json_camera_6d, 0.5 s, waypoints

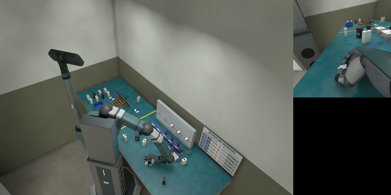R -7 580 1811, -70 70 15, -44 -59 68, 7, tips 18 32 105, 18 64 106, 6 44 69. Base. Camera 1617, 1 -76 -65
{"arm": {"position": [-0.007, 0.580, 1.811], "rotation": [-0.568, -0.406, -0.716, -0.439, -0.586, 0.681], "gripper": 0.007, "thumb": [0.018, 0.032, 0.105], "index": [0.018, 0.064, 0.106], "middle": [0.006, 0.044, 0.069]}, "base": [0.000, 0.000, 0.000]}

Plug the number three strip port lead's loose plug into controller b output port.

{"arm": {"position": [-0.007, 0.585, 1.815], "rotation": [-0.569, -0.407, -0.715, -0.437, -0.587, 0.682], "gripper": 0.000, "thumb": [0.019, 0.036, 0.104], "index": [0.019, 0.060, 0.105], "middle": [0.007, 0.044, 0.064]}, "base": [0.000, 0.000, 0.000]}
